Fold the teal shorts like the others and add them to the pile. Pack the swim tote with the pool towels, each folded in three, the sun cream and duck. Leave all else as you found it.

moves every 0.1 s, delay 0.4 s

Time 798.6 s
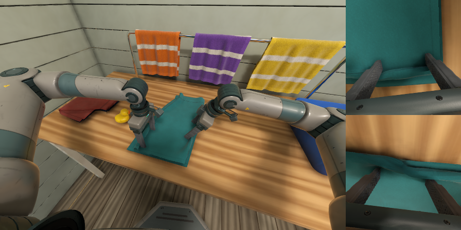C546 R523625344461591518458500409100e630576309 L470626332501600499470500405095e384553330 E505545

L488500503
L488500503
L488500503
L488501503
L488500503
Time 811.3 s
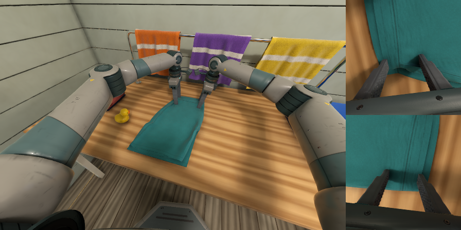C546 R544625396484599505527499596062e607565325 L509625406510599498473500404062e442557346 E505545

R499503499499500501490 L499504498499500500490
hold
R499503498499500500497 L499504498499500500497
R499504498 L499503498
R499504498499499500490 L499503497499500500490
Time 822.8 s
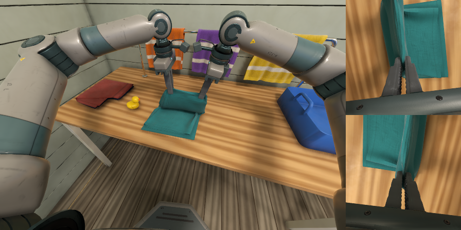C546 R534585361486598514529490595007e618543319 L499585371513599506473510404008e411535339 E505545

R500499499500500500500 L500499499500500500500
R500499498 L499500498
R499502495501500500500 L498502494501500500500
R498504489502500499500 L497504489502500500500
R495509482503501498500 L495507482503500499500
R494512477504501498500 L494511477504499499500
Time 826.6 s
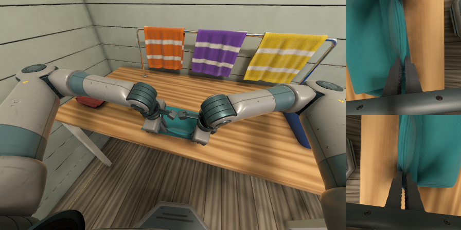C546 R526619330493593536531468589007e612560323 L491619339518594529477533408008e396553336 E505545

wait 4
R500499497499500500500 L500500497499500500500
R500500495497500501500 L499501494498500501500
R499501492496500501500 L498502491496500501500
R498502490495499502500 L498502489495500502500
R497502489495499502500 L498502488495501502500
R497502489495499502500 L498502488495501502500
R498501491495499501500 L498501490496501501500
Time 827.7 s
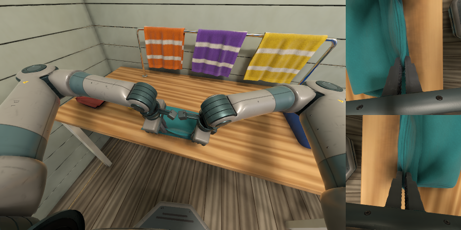C546 R525619329492594534531470590007e613560323 L491619337518595527477530408008e396553336 E505545

R498501493 L498501493496500501500
R499500496498500500500
L499500497
hold
hold
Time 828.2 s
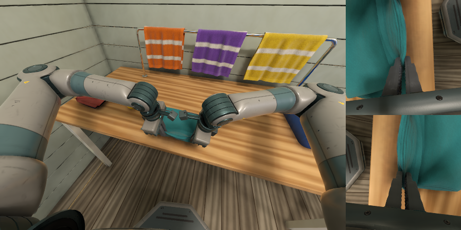C546 R524620325490596527531477592007e614562322 L490620333516597520476524406008e396553336 E505545

hold
R501498501500500500518 L501498501500500500517
R501496502500499500540 L501497503500500500540
R501495503500499500535 L502495504500500500530
R501495502500500500514 L501494503500500500512
R500494501 L501493500
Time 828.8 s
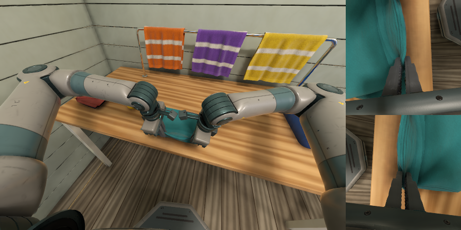C546 R524620325490596526531478593007e614562322 L490621333516597519476522406008e397553336 E505545

R500490498 L500491498
R500482496499500500500 L499483496499501500500
R500473495498499501500 L498473495498501500500
R500462495496499501500 L498462495496501501500
R500457496495499502500 L498456496495500501500
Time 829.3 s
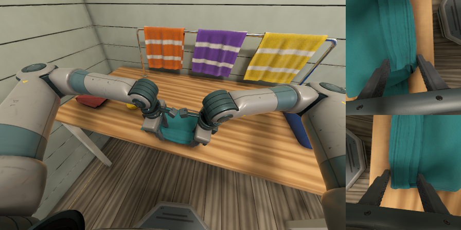C546 R525619326490596526530478593060e614560322 L490619334516597519476522406060e397552336 E505545

R501462500495499501500 L498461501495500502500
R501473507495499501500 L497472509495500502500
R502483521495499500500e503492497 L496483525495501503500
R503488535495499500500e504496497 L496489540495501502500
R505491547495499499500 L496492553496501502500
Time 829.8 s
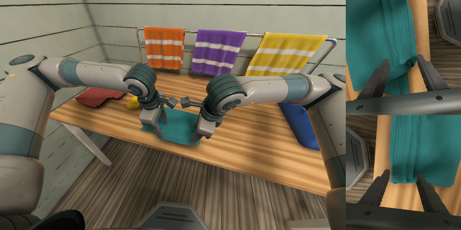C546 R525605324488597522530483594060e616550321 L490605333515598514475518405060e396542335 E505545

R506494552495499499500 L496494558496500502500e508502504
R508496551495500499500 L496496558497500502500e510501505
R509500549496500499500 L496499555497500502500
R510504546497500499500 L496503551497500502500
R510508544497499499500 L497507549497500502500
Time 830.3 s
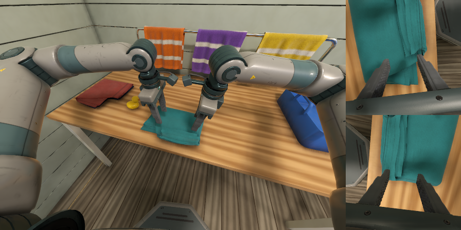C546 R526598337488598514528490595060e616548320 L488598347512599507473510404060e397541335 E505545

R510511541497499499500 L497511545498500503500
R509513537497500500500 L498513541499500503500
R508511530498500500500 L499512532499500502500
R506509522499500500500 L499510524
R504505512 L499506514
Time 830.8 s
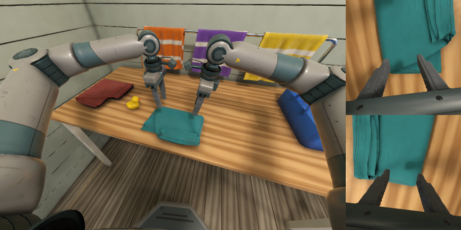C546 R530600358489599506527497596060e613551322 L486599370509600500473502404060e403543338 E505545

R501502505500500499500
hold
hold
hold
R501504496499500500500 L500504497499500501500
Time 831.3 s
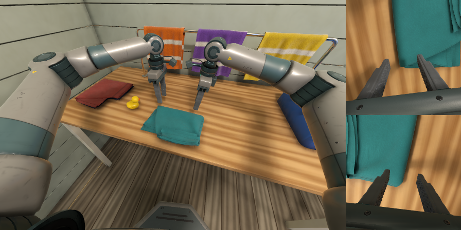C546 R532604368489599503527500596060e611553323 L486604382507600498473500404060e408546340 E505545

R502509492497500500505 L499509495497501502504
R503517487495500500500 L498517492495501503500e507508503
R504522485493500500500 L498522491494501503500e509510504
R503527487493500500500 L498526492494500503500e509513504
R502528490494500500500 L498528494495500503500e509516504
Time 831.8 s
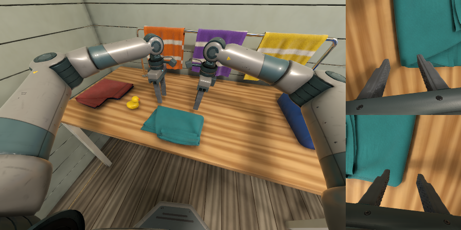C546 R532605368490599502527501596060e611554324 L486605382507600498473500404063e409546340 E505545

R500527494 L498527496e506517503
R500525496 L499525497498500501503e503514501
R500521498 L499520498
R500515499 L500515498
R500508499 L500507499
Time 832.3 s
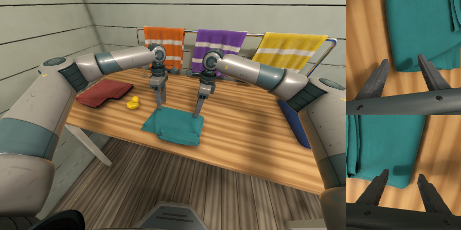C546 R534616364490599493527510596065e611560323 L485616379502599489472490404064e411552341 E505545

hold
L500500499
hold
hold
hold
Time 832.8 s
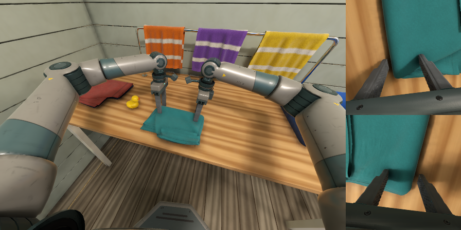C546 R533622363490599492527510596065e612563323 L485622379502599488472489405067e411553341 E505545

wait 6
R500500499 L500500499
R499501499 L500502499
R499503499 L500503498
R499504499 L500504498
R500504499 L500504498
R500504499 L499504499
R500504499 L499504499
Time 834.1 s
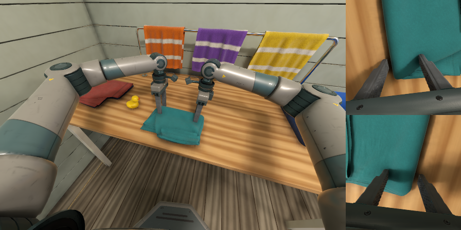C546 R533622363490599492527510596065e612564323 L485622379502599488472489405067e411554341 E505545

R499504498 L500504499
R499504498 L500504498
L500503498
R500502499500500500488 L500503498500500500486
hold
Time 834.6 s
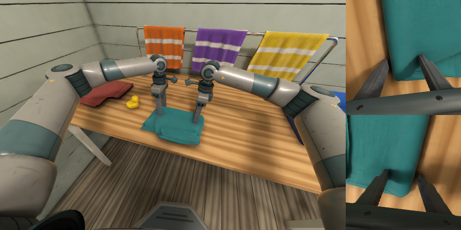C546 R533624363490599492527510596065e612565323 L485624379502599488472489405067e411555341 E505545

hold
R500503500 L500503500500501500497
hold
hold
R500503500500500500490 L500502500501500500490
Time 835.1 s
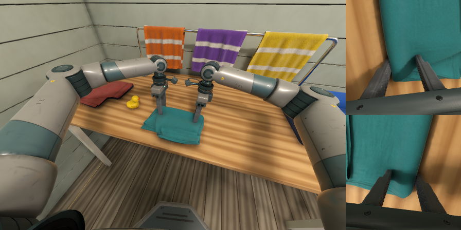C546 R533624363490599492527511596053e612565323 L485625379502599488472489405053e411556342 E505545

R500503500500500499490
R500503500501500499488 L500503500501500500497
hold
R500503500501500500500
hold
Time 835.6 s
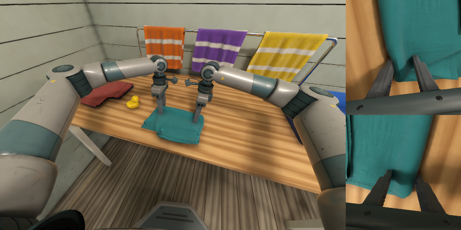C546 R533625363490599491527511596044e611565324 L485625379501599488472489405041e412556342 E505545

R501503500501500500490 L500503500501500499490
R501503500501500500490 L500503500501500499490
R501503500501500499495 L500503499501500500496
hold
hold
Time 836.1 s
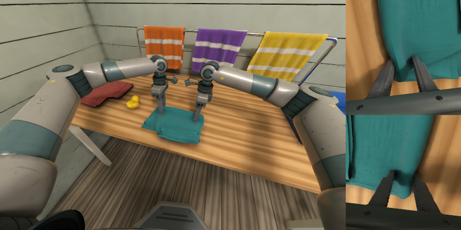C546 R533624363490599492527511596031e611565324 L485624379502599488472489405030e412556342 E505545

L499504499500500500500
R501504500500500500490 L499503499500500500490
R501503500500500500490 L499503500500500500490
R501504500500500500493 L499504500500500500494
hold
